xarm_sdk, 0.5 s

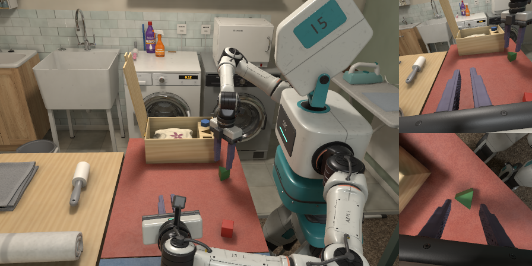R 331 -91 80, -1 0 -100, -61 79 0, 58. L 512 269 204, 17 -94 -31, -98 -17 0, 20. Base. Camera 446 893 773, -2 -87 -50, -100 0 3
right.set_servo_cartesian([330.6, -90.5, 80.4, 179.9, -0.3, -142.5])
right.set_gripper_position(387)
left.set_servo_cartesian([511.6, 268.5, 204.1, -179.8, -72.1, -80.2])
left.set_gripper_position(131)
base.move(0.0, 0.0, 0.0)

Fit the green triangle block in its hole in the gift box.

right.set_servo_cartesian([328.9, -95.4, 72.0, 179.8, -0.2, -142.6])
left.set_servo_cartesian([511.6, 268.4, 204.1, -179.8, -72.1, -80.2])
